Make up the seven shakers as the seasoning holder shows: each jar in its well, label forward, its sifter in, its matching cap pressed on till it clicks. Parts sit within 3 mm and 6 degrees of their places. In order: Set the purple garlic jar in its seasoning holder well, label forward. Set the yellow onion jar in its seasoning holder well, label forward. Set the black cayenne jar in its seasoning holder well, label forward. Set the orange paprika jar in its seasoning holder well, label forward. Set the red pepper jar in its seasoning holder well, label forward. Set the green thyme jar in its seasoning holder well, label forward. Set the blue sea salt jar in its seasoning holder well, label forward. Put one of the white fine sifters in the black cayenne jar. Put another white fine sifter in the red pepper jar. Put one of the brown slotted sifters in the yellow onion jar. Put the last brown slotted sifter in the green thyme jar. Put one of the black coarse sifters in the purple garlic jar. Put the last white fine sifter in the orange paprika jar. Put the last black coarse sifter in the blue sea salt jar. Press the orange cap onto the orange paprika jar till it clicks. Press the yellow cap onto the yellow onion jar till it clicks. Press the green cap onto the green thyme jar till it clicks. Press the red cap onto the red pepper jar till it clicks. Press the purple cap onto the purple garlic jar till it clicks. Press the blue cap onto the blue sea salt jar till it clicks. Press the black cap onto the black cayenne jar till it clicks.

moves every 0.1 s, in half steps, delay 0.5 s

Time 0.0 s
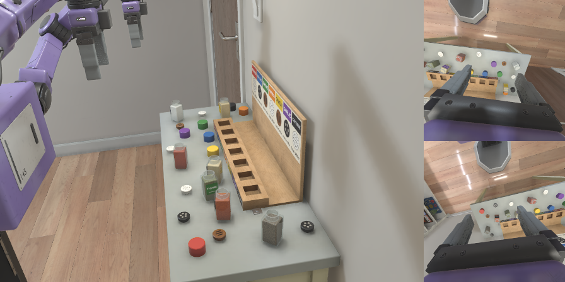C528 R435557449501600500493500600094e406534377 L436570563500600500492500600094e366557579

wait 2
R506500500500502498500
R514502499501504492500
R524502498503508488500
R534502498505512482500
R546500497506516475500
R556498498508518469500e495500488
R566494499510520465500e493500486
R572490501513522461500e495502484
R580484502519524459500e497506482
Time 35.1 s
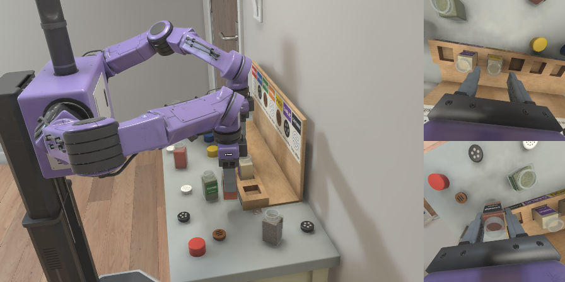C528 R504637453500600500501500600045e445572392 L512630502500600500491500600058e458568566

L459492509500544502500
R502502500 L461496511500542500500
L459500511500542500500e500506532
L459502509500544500500e502510530
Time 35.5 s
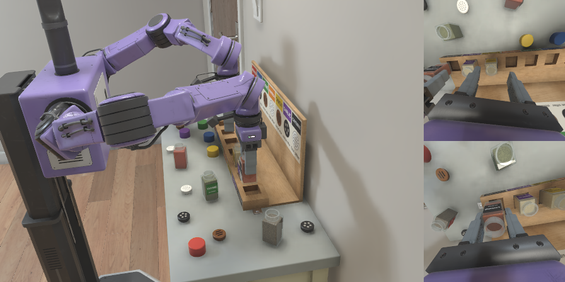C528 R517635464499600500488500599045e457567405 L506622504501600500516500599058e456563572

L461506511500544500500e502512530
L461506511500544500500e500510528
L459508511500542502500e500512526
L459510511502542502500e502514524
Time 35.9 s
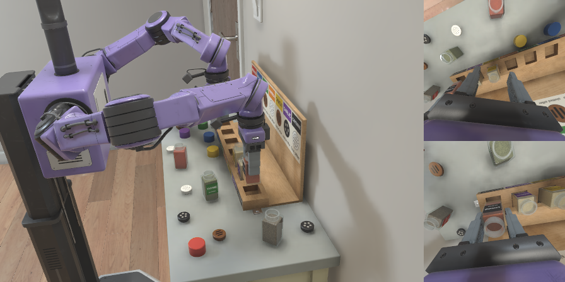C528 R518636465500600500487500599045e459569407 L498620506500600500543500590058e456562578

L461512511502542500500
L461514509500544500500
L461514509500544500500
L459516509500544500500e502522522
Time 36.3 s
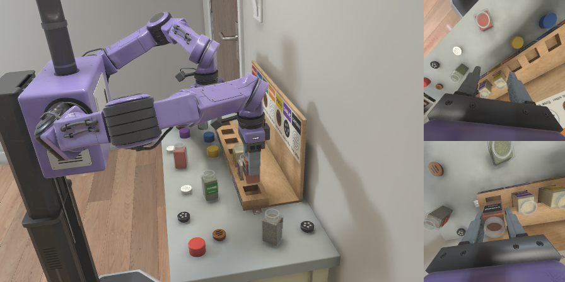C528 R518636465500600500487500599045e459569407 L491621508501600499566500575058e456563584

L459518511500542502500e502522522
L459520511500542502500e504528522
L461520511500544500500
L461524511500544500500
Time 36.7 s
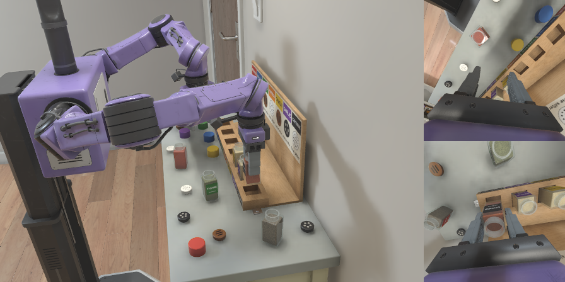C528 R518636465500600500487500599045e459568407 L484624510500600500584500554058e456566589

L461526509500544500500
L461530509500542500500e503530516
L463532509500538500500e505536512
L470534508500530500500
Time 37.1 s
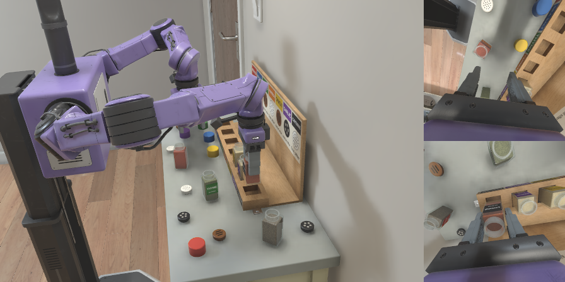C528 R518636465500600500487500599045e459569407 L476627512500600500596500529058e456570593

L478530508500522502500
L488522505
L494510500502506500500
hold
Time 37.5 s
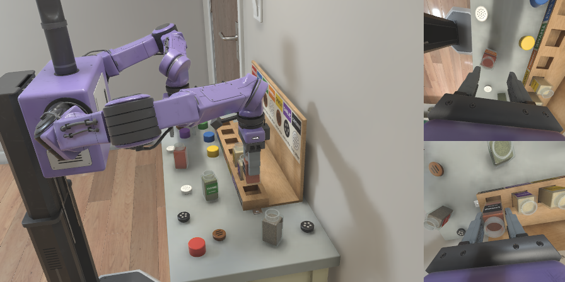C528 R518636465500600500487500599045e459568407 L469632513500600500600500502058e457575596

L500498498500500500500
hold
R498502500
R498516500 L500500502
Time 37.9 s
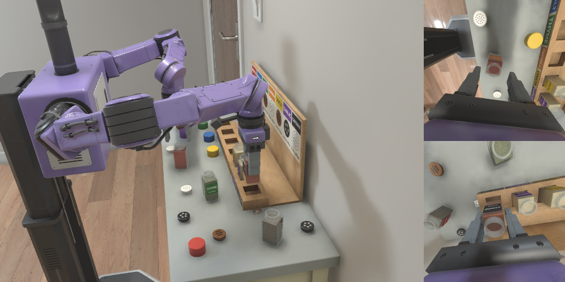C528 R518636465500600500487500599045e459568407 L465637515500600500599500489058e457580598

R498530500
R500536500
R500534500
R500534500
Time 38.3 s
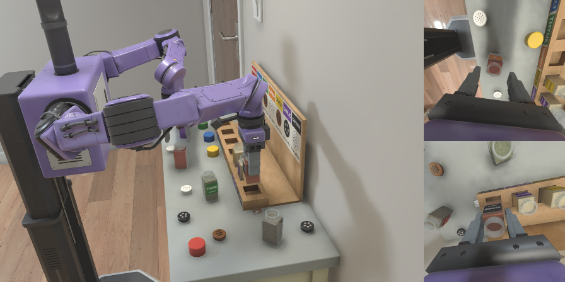C528 R518636465500600500487500599045e459568407 L465637514500600500599500488058e457580598

R500532500
R498530500e506518500
R498526500
R500516500
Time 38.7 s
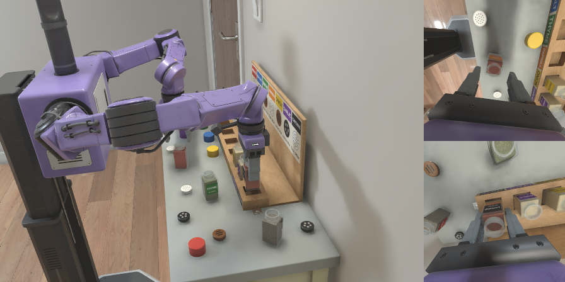C528 R518641465500600500487500599045e460570407 L465637514500600500599500489058e457580598

hold
R500502500
hold
hold
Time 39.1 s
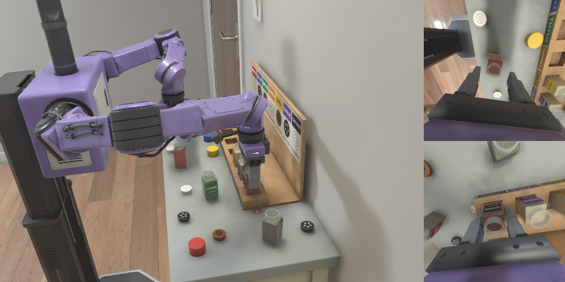C528 R518647465500600500487500599045e461572407 L465637514500600500599500489058e457580598

L500526500
L500552500
L498568500e508548497
L500566500
L500550500
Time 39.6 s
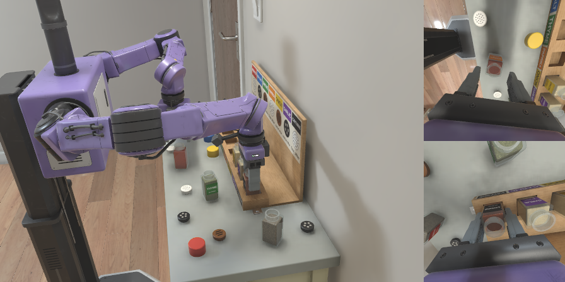C528 R518649465500600500487500599045e461573407 L465637514500600500599500489058e457580598

L500534500
L500516500
hold
hold
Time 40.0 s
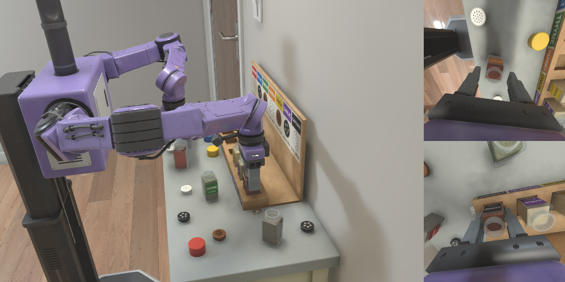C528 R518649465500600500487500599045e461573407 L465644514500600500599500489058e458584598

R500502500500500500513 L500500500500500500460
L500500500500500500460
L500500500500500500460
L500500500500500500490
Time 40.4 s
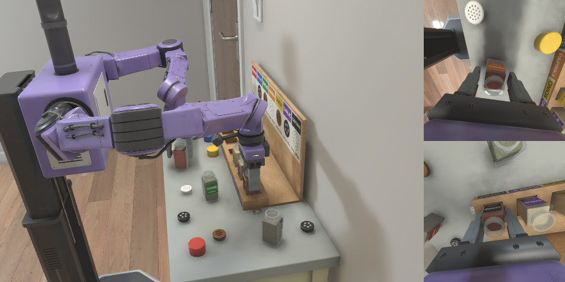C528 R518649465500600500487500599045e461573407 L465652514500600500599500489058e458589598

R500496500 L500496500500500500490
R500480500 L502482500500498500490
R500458500 L506464502500494498500
R500428500 L514458503500484500500
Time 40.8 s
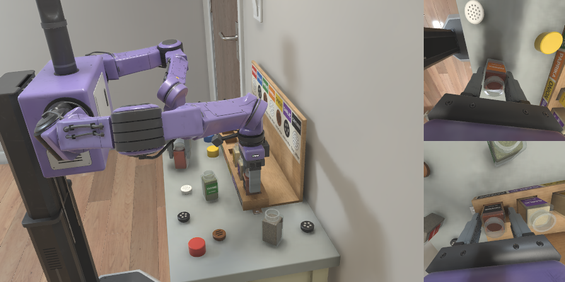C528 R518649465500600500487500599058e461573407 L465652514500600500599500489045e458589598

R498410500e486470499 L522460502500474500500e496474500
R500408496500502498500e484472497 L530468504500464500500e496478500
R503424486500506498500e481478491 L534474504500460500500e496478498
R508448467502516494500e477486482 L538478505500458500500e496476498
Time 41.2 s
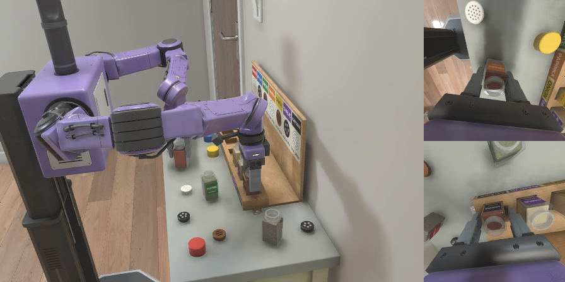C528 R518647465500600500487500599058e461573407 L466650514500600500599500489045e458589598

R513470451501524488500e470496470 L536480505500456500500e498476498
R514484437499532484500e465504460 L536480505500456498500e498478496
R515492429499536482500 L536482503500458500500
R517498427499536482500 L536484505500458500500
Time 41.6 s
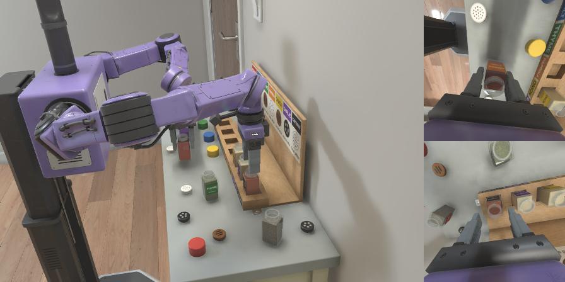C528 R518632465501600500487500599058e458568407 L470643515500600500600500507045e458584598

R517504427497536482500 L536486505500458500500
R517508427495536482500 L536486505500456498500
R517510427495538482500 L538486505500456498500e499486490
R517514425495538482500 L536488505500458500500
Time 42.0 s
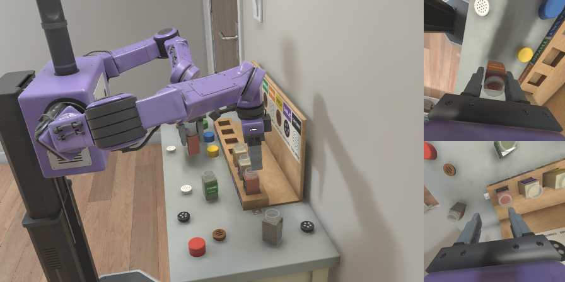C528 R520626456508600500503500600058e453566402 L477640516500600500594500534045e457579598

R515518425493536484500e476524476 L536488505500458500500
R515522427491534485500e481522479 L536488505500458500500
R513528431491532487500e485522483 L536490505500458500500
R510532447493526488500 L536490505500458500500
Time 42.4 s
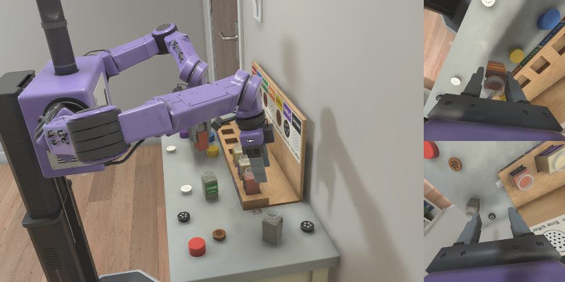C528 R524627442519598495526500596058e447568395 L484637517500600500581500558045e457575596

R506532466495518492500 L536492505500458500500
R503522484 L536492505500456498500
R500510494 L536492505500456498500e501492488
L536494505500458500500
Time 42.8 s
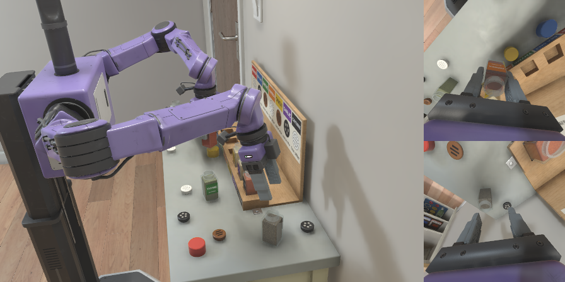C528 R526630428527595485547500588058e442572391 L490635518500600500563500578045e457573595

L536496505500458500500
L536498505500458500500
L536498505500458498500
L534502506500458498500e503500486
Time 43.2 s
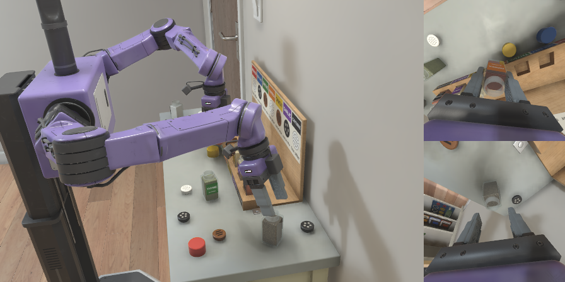C528 R528635422529594480556500583058e441575389 L497634519500600500539500592045e456570592

L532506506500460500500
L526514504500468500500
L520516503500478500500
L510512501
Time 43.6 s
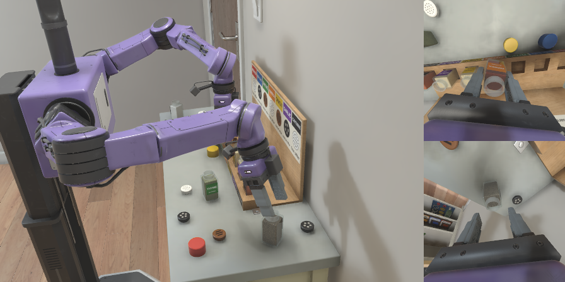C528 R527635422529594480556500583058e440575389 L504633519500600500513500599045e457569589

hold
hold
hold
hold
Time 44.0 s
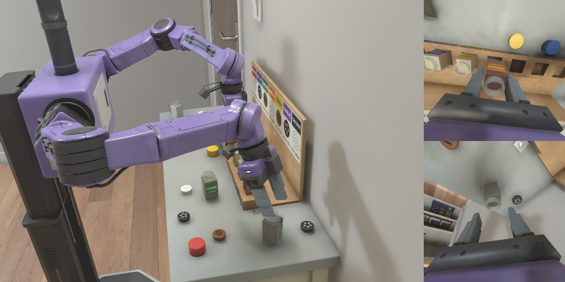C528 R527635422529593480556500583058e440575389 L510635520500600500489500599045e458569586

L500516500
L500530500
L498540500
L498536500
L498534500e506522504
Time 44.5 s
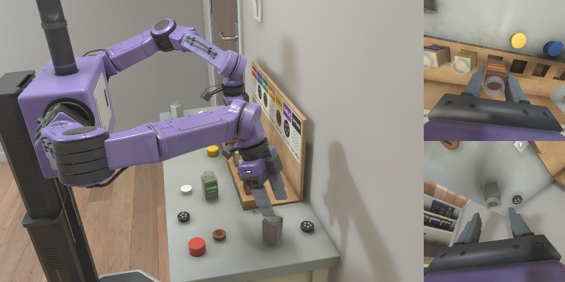C528 R527635422529593480556500583058e440575389 L511636520500600500487500599045e458569585

L500532500
L500530502
L500526500
hold
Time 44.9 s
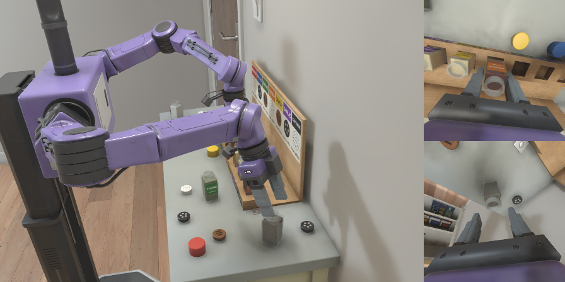C528 R527635422529594480556500583058e440575389 L511641520500600500487500599045e459571585

L498506500
hold
hold
hold
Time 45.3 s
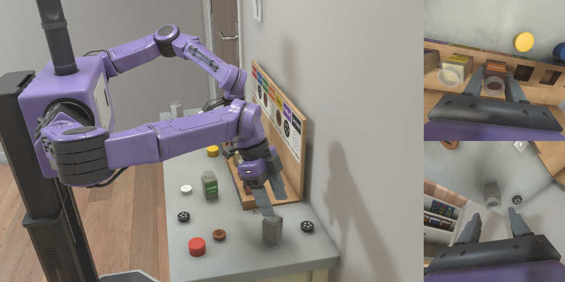C528 R527635422529594480556500583058e440575389 L511647520500600500487500599045e460575585

R502526500
R502554500 L500500500500498500500
R500574500
R500572500
R500554500
